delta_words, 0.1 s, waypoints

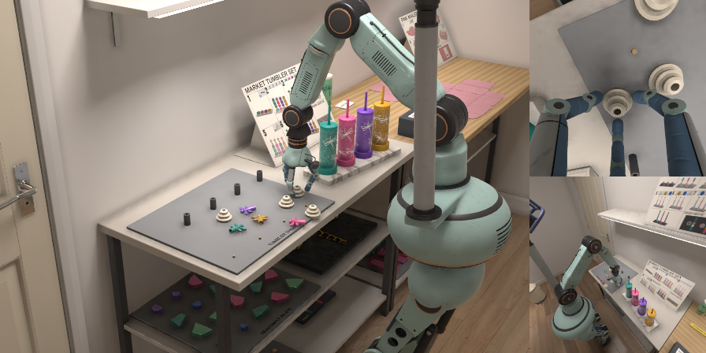R 97 1022 1996, 0 100 0, -100 0 -9, 49, tips 0 -33 146, 28 16 147, -28 16 147. Base. Camera 1057, 0 44 90, 100 0 0

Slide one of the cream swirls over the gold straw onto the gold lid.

R down 4 tipaway 0 close 1t500500500i500500500m500500500 B500500500
